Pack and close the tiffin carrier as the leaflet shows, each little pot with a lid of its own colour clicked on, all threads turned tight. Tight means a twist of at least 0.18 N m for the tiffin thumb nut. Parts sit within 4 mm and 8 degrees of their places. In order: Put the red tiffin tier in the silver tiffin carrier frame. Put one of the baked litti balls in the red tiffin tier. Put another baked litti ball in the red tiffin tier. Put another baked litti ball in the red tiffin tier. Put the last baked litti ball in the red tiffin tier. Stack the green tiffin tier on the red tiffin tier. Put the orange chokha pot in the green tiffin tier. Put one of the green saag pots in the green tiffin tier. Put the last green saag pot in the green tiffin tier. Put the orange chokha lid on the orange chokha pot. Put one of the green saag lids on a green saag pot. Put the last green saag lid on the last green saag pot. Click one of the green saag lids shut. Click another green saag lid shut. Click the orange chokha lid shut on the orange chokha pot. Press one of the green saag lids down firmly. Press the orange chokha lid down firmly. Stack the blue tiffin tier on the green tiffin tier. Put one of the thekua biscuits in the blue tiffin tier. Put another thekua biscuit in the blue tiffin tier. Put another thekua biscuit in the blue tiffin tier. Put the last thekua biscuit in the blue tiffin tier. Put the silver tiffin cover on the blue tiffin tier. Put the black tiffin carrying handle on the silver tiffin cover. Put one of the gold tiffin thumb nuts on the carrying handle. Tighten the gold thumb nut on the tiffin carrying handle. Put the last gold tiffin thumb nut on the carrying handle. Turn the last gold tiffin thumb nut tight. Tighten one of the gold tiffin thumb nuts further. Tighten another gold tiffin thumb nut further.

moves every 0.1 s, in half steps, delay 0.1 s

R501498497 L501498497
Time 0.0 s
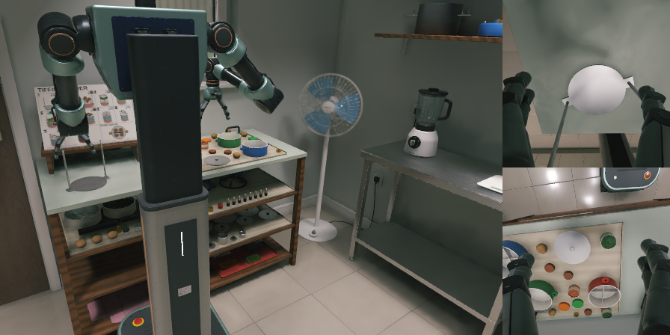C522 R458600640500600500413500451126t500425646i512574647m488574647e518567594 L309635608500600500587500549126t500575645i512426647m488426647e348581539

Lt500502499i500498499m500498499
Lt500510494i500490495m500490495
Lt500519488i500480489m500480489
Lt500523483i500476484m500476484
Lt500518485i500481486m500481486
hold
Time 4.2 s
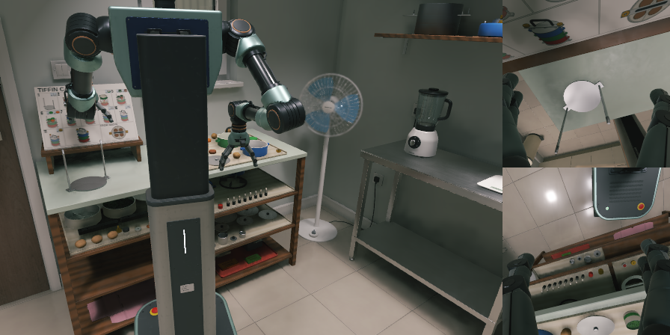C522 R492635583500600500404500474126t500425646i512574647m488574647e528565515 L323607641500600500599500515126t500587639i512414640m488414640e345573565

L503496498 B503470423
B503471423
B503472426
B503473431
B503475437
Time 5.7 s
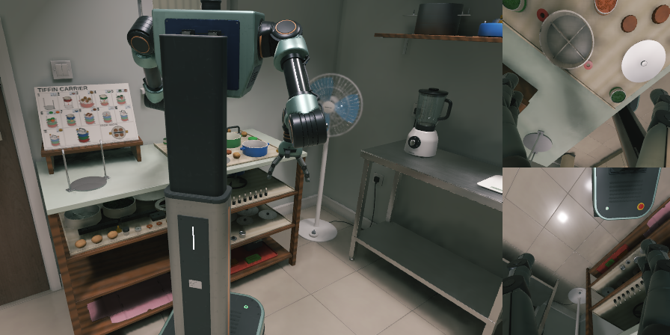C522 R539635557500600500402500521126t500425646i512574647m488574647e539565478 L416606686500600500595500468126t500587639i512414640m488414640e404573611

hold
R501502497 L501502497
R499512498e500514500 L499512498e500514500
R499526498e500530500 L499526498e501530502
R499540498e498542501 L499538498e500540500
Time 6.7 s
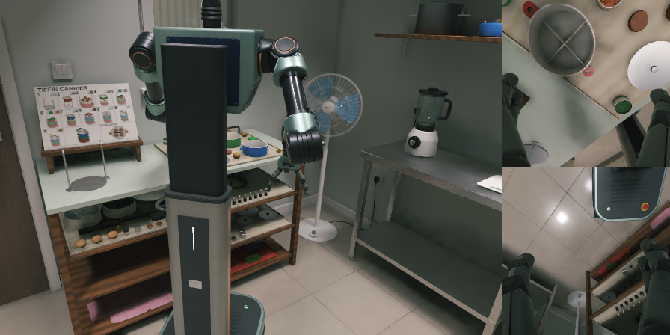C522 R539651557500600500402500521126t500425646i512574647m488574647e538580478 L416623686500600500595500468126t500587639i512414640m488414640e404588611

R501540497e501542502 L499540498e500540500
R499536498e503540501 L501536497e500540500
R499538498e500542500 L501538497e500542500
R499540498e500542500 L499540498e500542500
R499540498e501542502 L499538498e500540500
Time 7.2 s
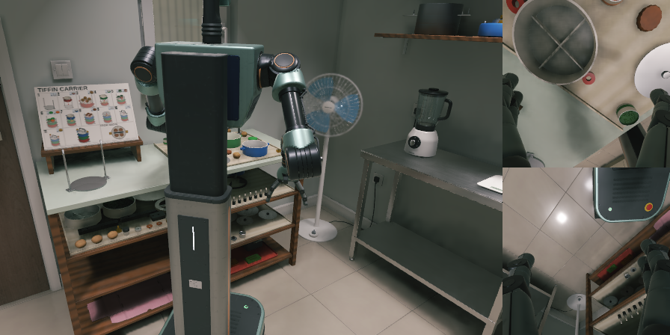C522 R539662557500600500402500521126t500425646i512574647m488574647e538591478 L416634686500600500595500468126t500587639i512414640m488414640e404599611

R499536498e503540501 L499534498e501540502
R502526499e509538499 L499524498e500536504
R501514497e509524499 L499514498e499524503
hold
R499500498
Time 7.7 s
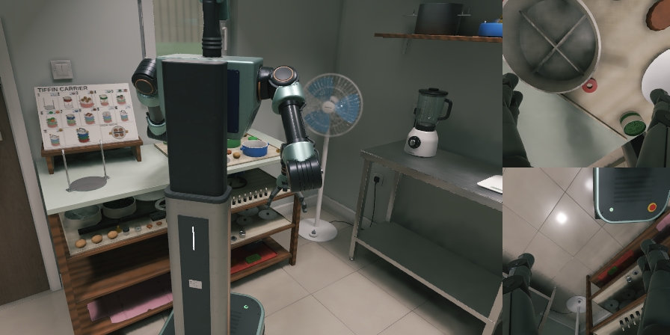C522 R539668557500600500402500521126t500425646i512574647m488574647e539599478 L416640686500600500595500468126t500587639i512414640m488414640e404607611

hold
hold
L498500501
L486508520
L473518540
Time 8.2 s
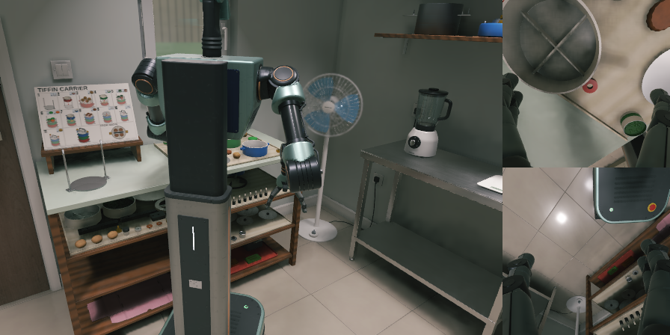C522 R539668557500600500402500521126t500425646i512574647m488574647e539599478 L415640687500600500595500468126t500587639i512414640m488414640e404606612

L461532556
L459542560500498500500
L471544541
L489538513
L498522501
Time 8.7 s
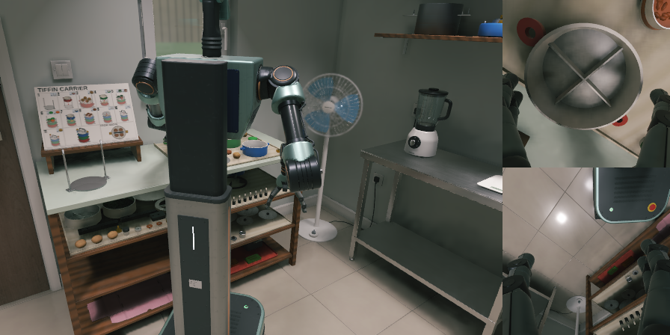C522 R539668557500600500402500521126t500425646i512574647m488574647e539599478 L407651700500600499595499469126t500587639i512414640m488414640e402598621

hold
hold
hold
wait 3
L502498499
hold
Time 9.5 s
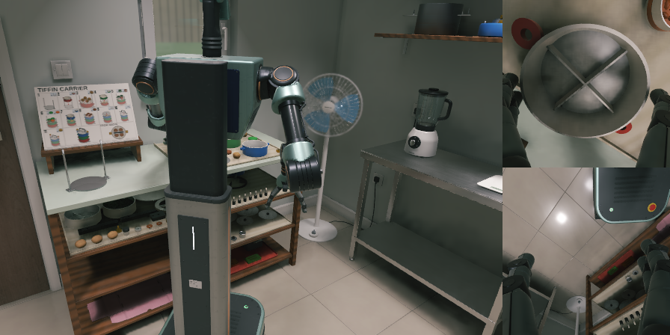C522 R539668557500600500402500521126t500425646i512574647m488574647e539599478 L407653700500600500595500469126t500587639i512414640m488414640e403598620

hold
hold
Lt500491505i500511506m500511506
Lt500488507i500514507m500514507
Lt500488506
Lt500498501i500500499m500501500
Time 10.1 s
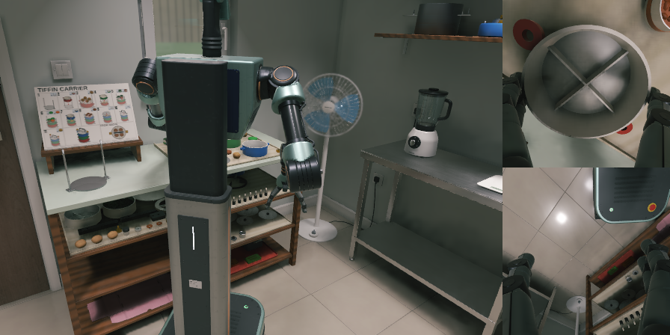C522 R539668557500600500402500521126t500425646i512574647m488574647e539599478 L407653700500600500595500469126t500579643i512423645m488423645e403598621

Li500502500m500502500
Lt500493502i500506502m500507502
Lt500489504i500509504m500510504
hold
L499486498501502502500t500483507i500515506m500515506
L500466496500504500500i500515505m500515505
L495458491500516500500
L488462484500536500500t500483506i500513504
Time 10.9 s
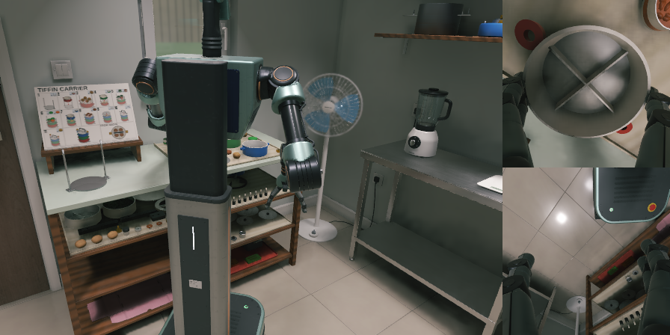C522 R539668557500600500402500521126t500425646i512574647m488574647e539599478 L407650700500600500594500467126t500579643i512425646m488425645e403598620

L482472474500558500500
L475480466500576500500
L472488465500586500500
L471494464498590501500
L474496464498588501500
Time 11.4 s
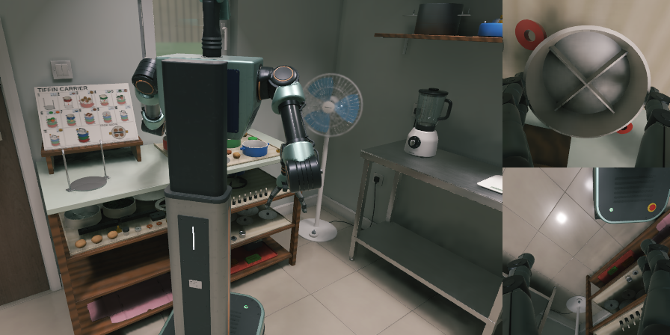C522 R539668557500600500402500521126t500425646i512574647m488574647e539599478 L402643693500600501561501421126t500579643i512425646m488425645e396602615

L474498464500586500500
L479500469499572498500
L483500475497556499500
L489498486500534500500
L496498493500514500500
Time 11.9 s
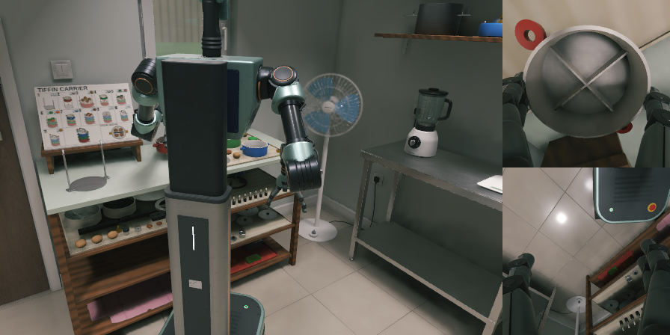C522 R539668557500600500402500521126t500425646i512574647m488574647e539599478 L396644685500600500494500400126t500579643i512425646m488425645e388605608

hold
hold
B499499501
B494495508
B483486521
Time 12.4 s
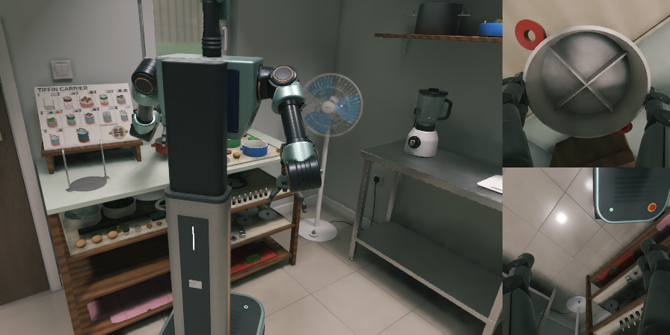C522 R539668557500600500402500521126t500425646i512574647m488574647e539599478 L395644684500600500487500401126t500579643i512425646m488425645e387605608

B472475535
B464467546
B460464552
L505496497 B458462553
B462465549
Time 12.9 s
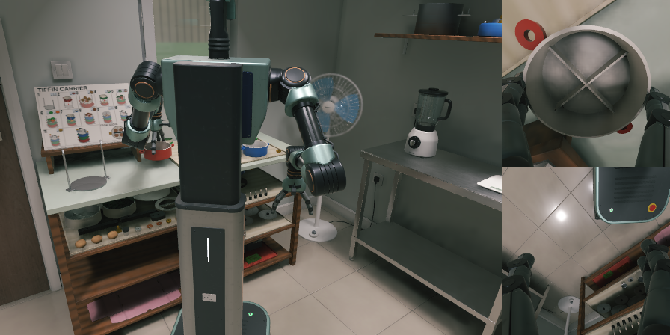C522 R545668548500600500400500507126t500425646i512574647m488574647e557598471 L385643655500600500502500400126t500579643i512425646m488425645e387605578

B468471542
B478481529
Lt500482506i500512504m500513504 B489490515
hold
hold
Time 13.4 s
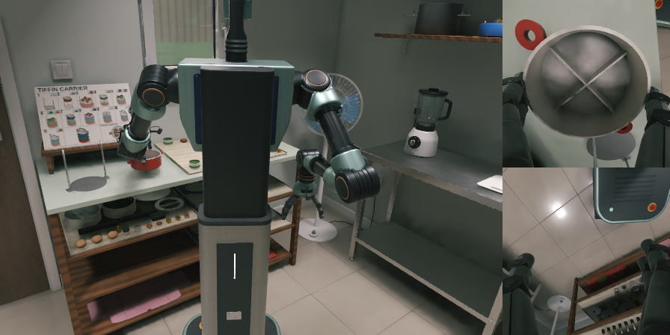C522 R553668542499600500400499494126t500425646i512574647m488574647e574599466 L381643626500600500515500401126t500579643i512425646m488425645e393605551

hold
hold
Lt500485506i500510504m500511504
Lt500487505i500509503m500509504
Li500509503
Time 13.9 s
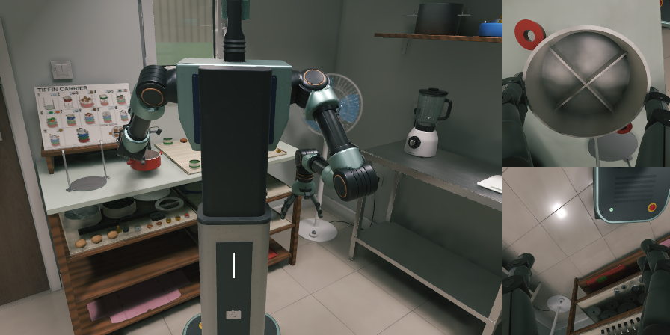C522 R553668542500600500400500494126t500425646i512574647m488574647e574599467 L380644627500600500515500401126t500579643i512425645m488425645e393605551

Lt500483506i500512504m500513505
Lt500482506i500513504m500515504
hold
L490486506
L471474522
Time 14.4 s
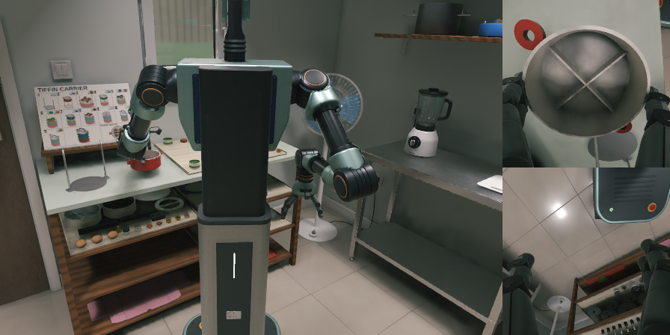C522 R553668543500600500400500494126t500425646i512574647m488574647e574599467 L380644627500600500515500401126t500578644i512425645m488425645e393605551

L447458539
L426444547t500483506i500512504m500512505
L412434544
L408432533
L401426518
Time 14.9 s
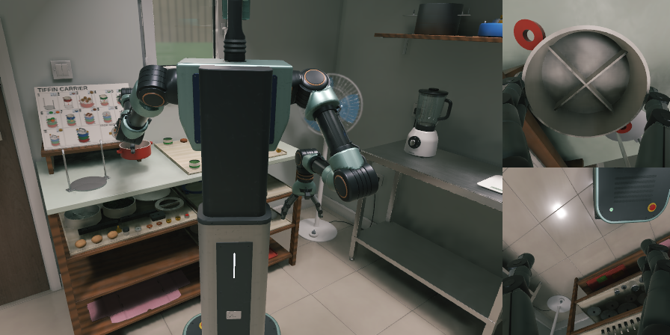C522 R553668543500600500400500494126t500425646i512574647m488574647e574599467 L364633637501600499515499401126t500578644i512425645m488424645e388592564

L401426502m500515504
L402430485
L401430468
L404436453
L409440443m500512505
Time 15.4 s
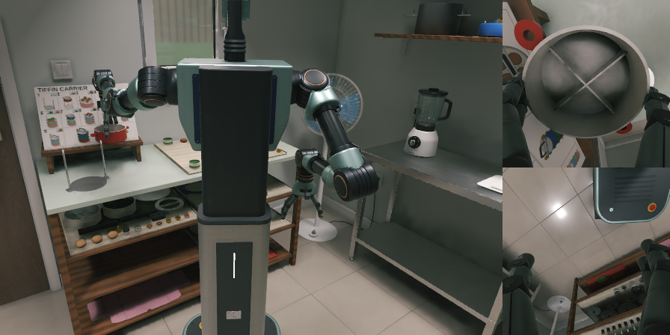C522 R553668543500600500400500494126t500425646i512574647m488574647e574599466 L336614637501600500515499401126t500578644i512425645m488425645e378569570

L416444431
L426448428t500484506i500511504
L438458437
L458470450t500483506i500512504m500514504
L480482470
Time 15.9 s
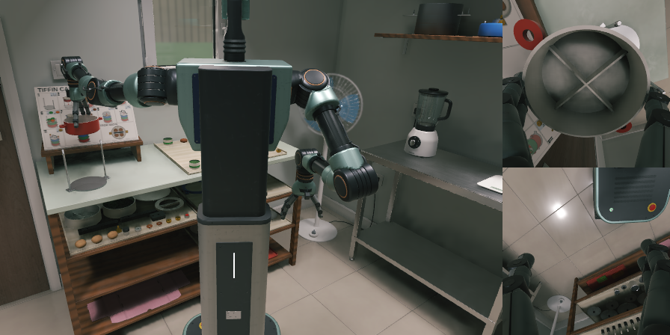C522 R552668542500600500400500494126t500425646i512574647m488574647e574599467 L313600618501600500515500401126t500578644i512425645m488424645e366559562

hold
hold
hold
hold
hold
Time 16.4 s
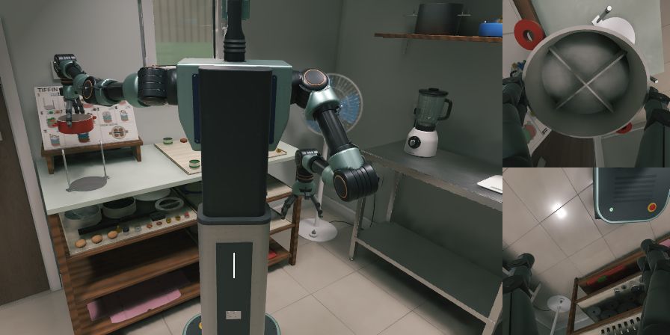C522 R552668543500600500400500494126t500425646i512574647m488574647e574599467 L311599616500600500515500401126t500578644i512425645m488425645e366559561

L502494496t500484506m500512505
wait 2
Lt500483506m500514505
Lm500515505
L506498491
L517504474
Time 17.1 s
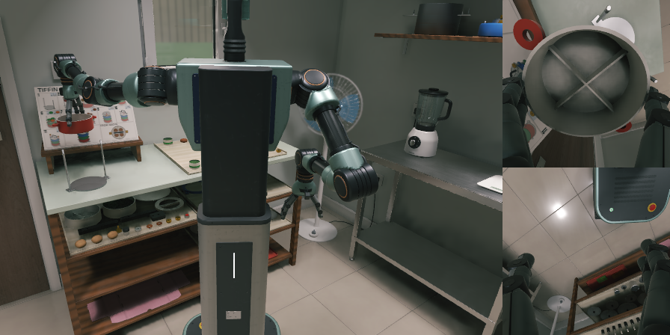C522 R552668543500600500400500494126t500425646i512574647m488574647e574599467 L311599616500600500515500401126t500578644i512425645m488424645e365560560

L528510457501500502500
L537516445
L540520438
L541522440500502500500
L539524444
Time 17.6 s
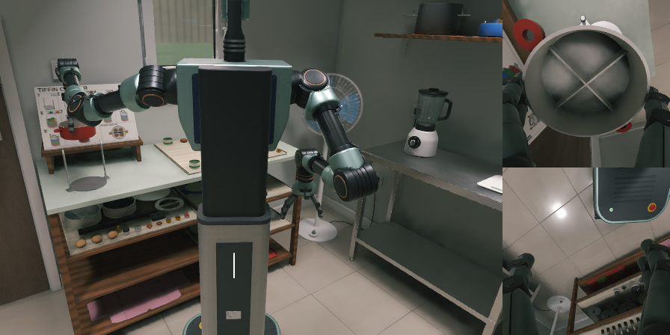C522 R552668542500600500400500494126t500425646i512574647m488574647e574599467 L319604604498600500514500401126t500578644i512425645m488424645e356572535

L535530453499500498500
L526536470
L514540485
L506536494
L503526498
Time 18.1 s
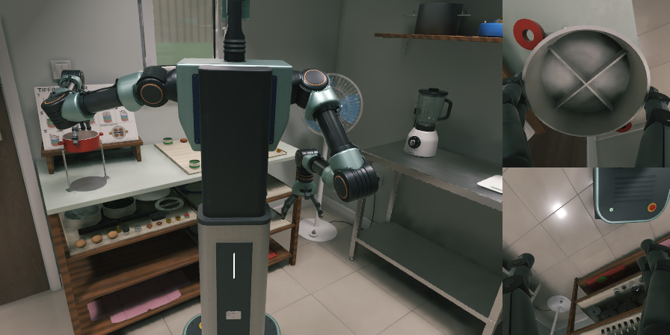C522 R553668542500600500400500494126t500425646i512574647m488574647e574599467 L325613595498600499514500401126t500578644i512425645m488424645e351567521

L502510499
hold
hold
L503496498
hold
L502496499
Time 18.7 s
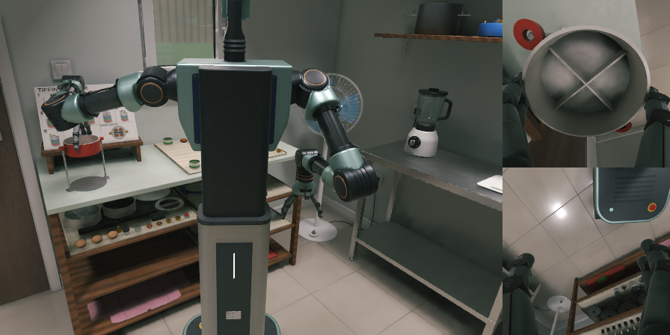C522 R552668543500600500400500494126t500425646i512574647m488574647e574599467 L325617595499600499514500401126t500578644i512425645m488424645e351568521

L502498499
L502508499
L502512499
Li500513505
hold
hold
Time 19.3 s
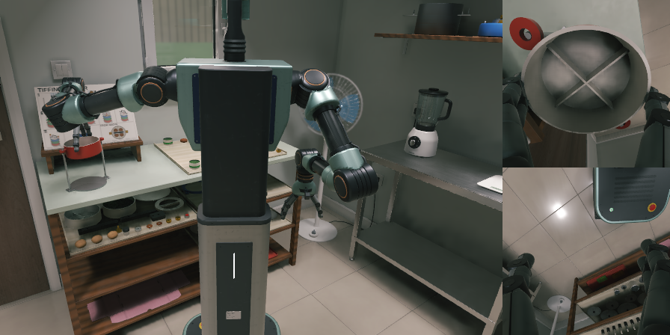C522 R552668542500600500400500494126t500425646i512574647m488574647e574599467 L325619596499600500514500401126t500578644i512425645m488424645e352569521

L505486497
L505476497
L502480496
hold
L502494499
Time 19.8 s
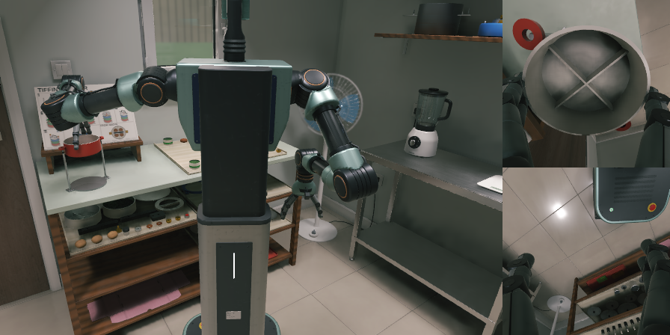C522 R552668543500600500400500494126t500425646i512574647m488574647e574599467 L325616595499600500514500401126t500578644i512425645m488424645e351567521

hold
hold
hold
hold
L502498499499502503500
L502502499499504505500
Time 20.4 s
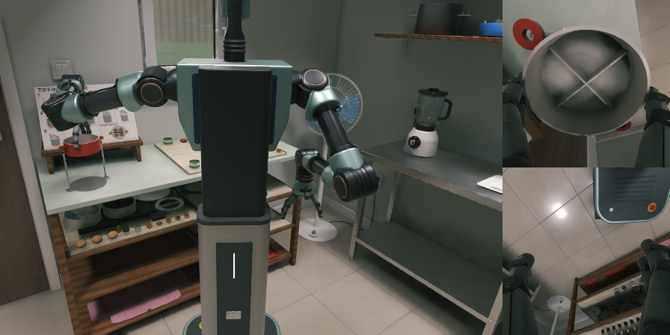C522 R552668542500600500400500494126t500425646i512574647m488574647e574599467 L325616595499600499514500401126t500578644i512425645m488424645e351568521

L503508501499502505500
L503512501
L502508499
hold
hold
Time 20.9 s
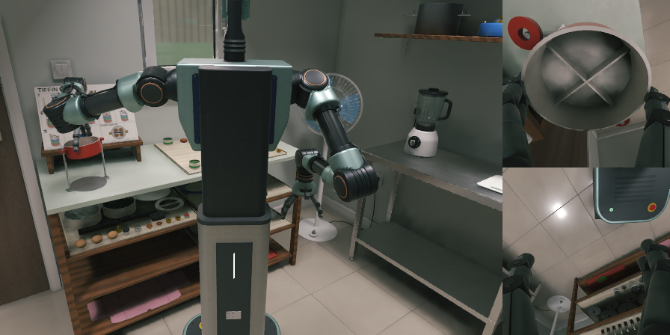C522 R552668542500600500400500494126t500425646i512574647m488574647e574599467 L325619596496600499513499401126t500578644i512425645m488425645e352570522

hold
L503486498
L503476498
L503480498
L503490498
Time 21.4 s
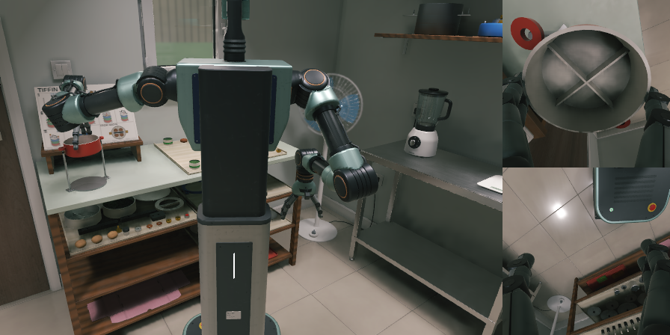C522 R552668543500600500400500494126t500425646i512574647m488574647e574599467 L325616596496600499513499401126t500578644i512425646m488425645e352569521

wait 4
L502496499
hold
L503496501
hold
hold
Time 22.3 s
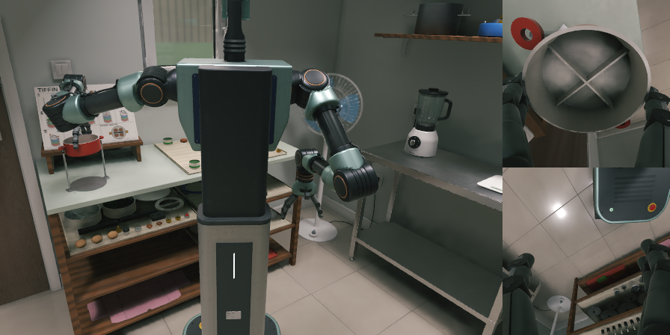C522 R552668542500600500400500494126t500425646i512574647m488574647e574599467 L325616596496600499513499401126t500578644i512425646m488425645e352569522

hold
L504498495500498507500
L506502494500494512500
L507508496
L503512498
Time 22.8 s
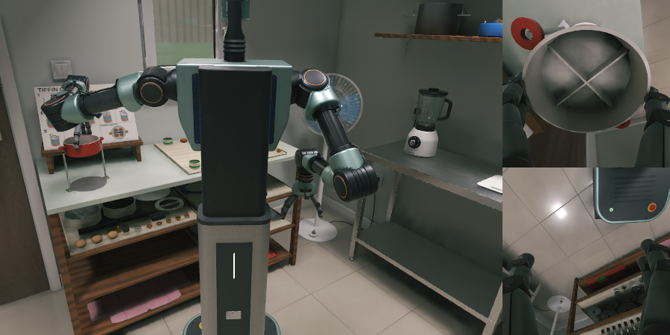C522 R553668542500600500400500494126t500425646i512574647m488574647e574599467 L325617595491600498515500401126t500579644i512425646m488424645e352568520

L503508498
hold
hold
L502486499
L502460499
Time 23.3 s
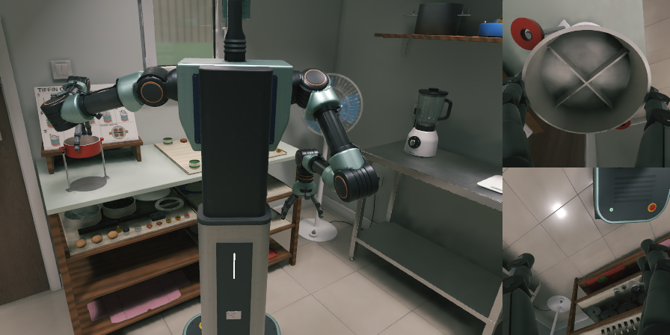C522 R553668542500600500400500494126t500425646i512574647m488574647e574599467 L325617595491600499515500401126t500578644i512425646m488425645e351568520

L502424499
L503400498
L505392492
L504404488
L503424482500502500500
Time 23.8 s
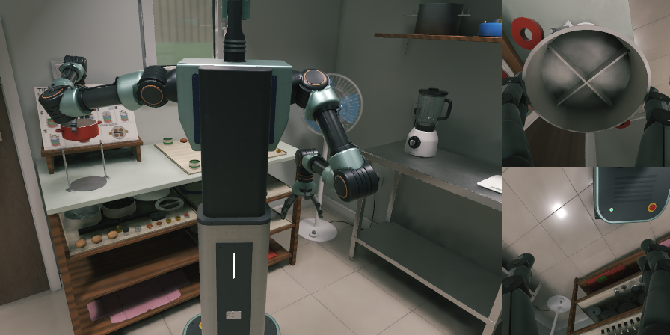C522 R553668543500600500400500494126t500425646i512574647m488574647e574599467 L326596595491600499515500401126t500578644i512425646m488425645e350562522

L502452480
L502476485499502498500
hold
hold
hold
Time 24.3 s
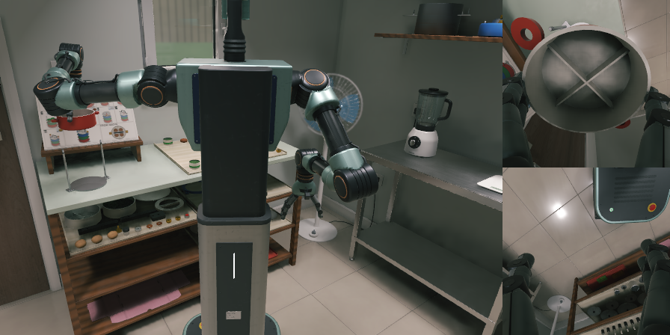C522 R552668542500600500400500494126t500425646i512574647m488574647e574599467 L326587592492600498514500401126t500578644i512425646m488425645e349555520

L503496498
L503498498
L502518503
L500542512501498502500
L499568517499498503500
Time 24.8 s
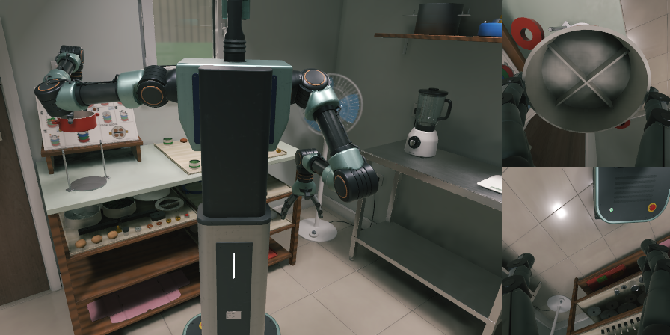C522 R553668542500600500400500494126t500425646i512574647m488574647e574599467 L326591593492600498514499401126t500578644i512425646m488425645e349556520

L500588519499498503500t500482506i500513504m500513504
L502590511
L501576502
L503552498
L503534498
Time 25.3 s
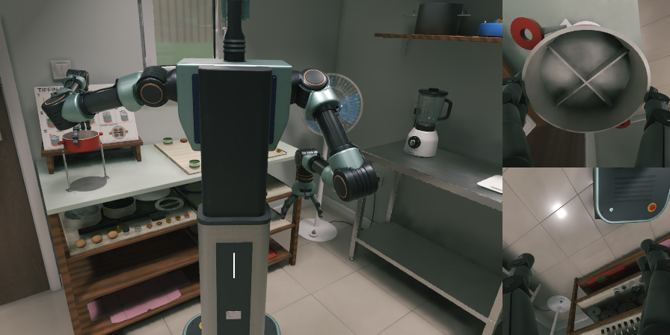C522 R552668543500600500400500494126t500425646i512574647m488574647e574599467 L325614596491600498515499401126t500578644i512425645m488425645e352568522

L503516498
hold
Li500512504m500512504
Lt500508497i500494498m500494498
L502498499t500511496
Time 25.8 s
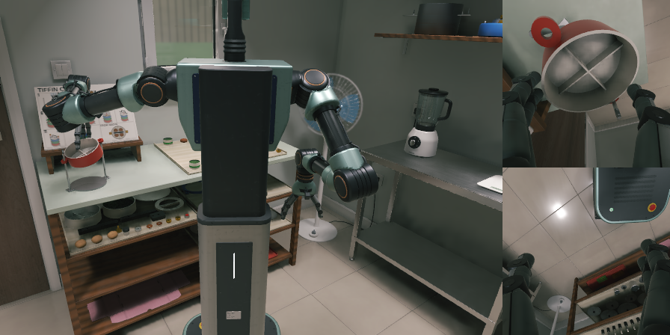C522 R553668543500600500400500494126t500425646i512574647m488574647e574599467 L325616596490600498515500401108t500562649i512437650m488437649e352569521

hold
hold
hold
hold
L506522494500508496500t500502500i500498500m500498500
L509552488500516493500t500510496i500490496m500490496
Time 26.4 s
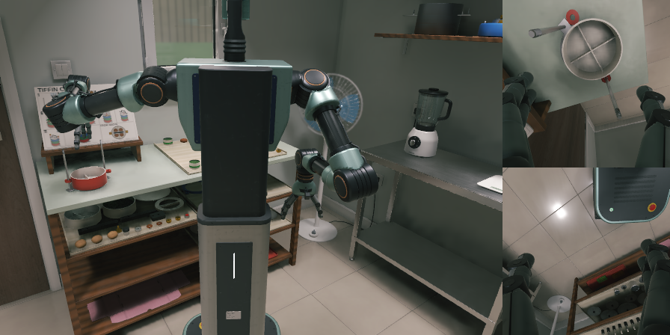C522 R553668542500600500400500494126t500425646i512574647m488574647e574599467 L325617596490600498515499401126t500573645i512428647m488428647e352569521

L511582484503522489500t500513493i500487493m500487493
L512600486503524489500
L510610489501520490500
L506604494501510495500
L503580498502504499500
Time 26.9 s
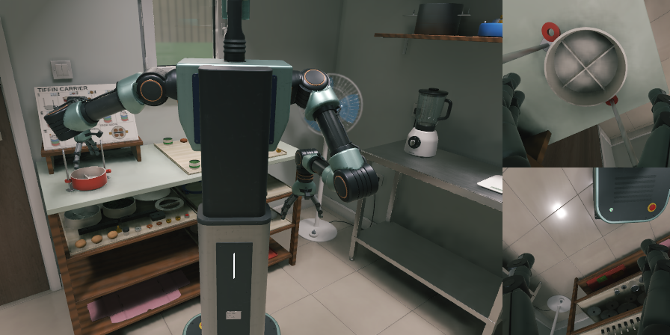C522 R552668542500600500400500494126t500425646i512574647m488574647e574599467 L327640593499600500497500400126t500585639i512416640m488416640e355577518

L503556498
L502524499
L502504499
hold
hold
